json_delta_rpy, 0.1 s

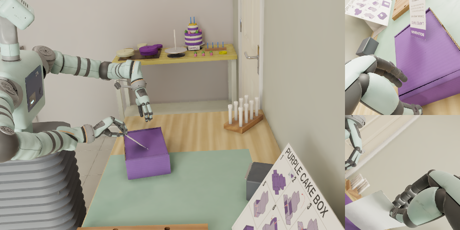R 444 -175 968, 69 33 -65, 58 28 76, 0, tips 13 31 104, 18 40 105, 3 41 105. L 507 38 929, 0 1 -100, -46 89 1, 42, tips 13 -12 105, 17 -67 105, 4 -67 105. Base. Camera 630 -1367 1533, -1 92 -40, 100 -3 -8

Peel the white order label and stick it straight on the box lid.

{"right": {"position": {"x": 1.5, "y": 1.8, "z": 7.2}, "rotation": {"roll": -0.1, "pitch": -0.2, "yaw": -0.3}, "thumb": {"thumb_x": 0.1, "thumb_y": 2.0, "thumb_z": -1.0}, "index": {"index_x": -0.5, "index_y": -1.0, "index_z": -0.5}}, "left": {"position": {"x": 0.4, "y": -0.8, "z": -0.2}, "rotation": {"roll": -0.2, "pitch": 0.1, "yaw": 0.2}, "grip": 0.52}}
